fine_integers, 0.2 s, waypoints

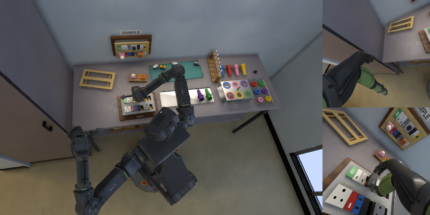R 432 -82 111, 1 0 -100, 89 -47 1, 39, tips 15 19 124, 24 74 125, 5 74 125, -10 43 56, -22 42 50. L 303 358 305, 0 0 -100, -100 0 0, 96, tips 15 12 123, 21 -106 124, 4 -106 125, -13 -107 122, -28 -104 102. Base. Camera -131 301 1377, 26 -35 -90, -63 -77 11
43179,-8164,11069,26833,16212,141,3923,1498,1944,12434,2360,7359,12535,536,7374,12522,-1040,4259,5571,-2194,4184,5048,30254,35783,30500,22201,-22203,10,9600,1502,1198,12309,2112,-10565,12424,400,-10619,12530,-1256,-10691,12154,-2816,-10436,10223,0,0,0

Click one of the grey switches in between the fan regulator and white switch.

43237,-8161,11060,26860,16222,183,2457,2003,6520,10480,2114,4855,11738,502,4979,11613,-1062,4283,5545,-2153,4183,5043,30243,35796,30500,22206,-22206,5,9600,1501,1197,12309,2112,-10565,12424,400,-10618,12530,-1256,-10691,12154,-2816,-10436,10223,-8,-4,0
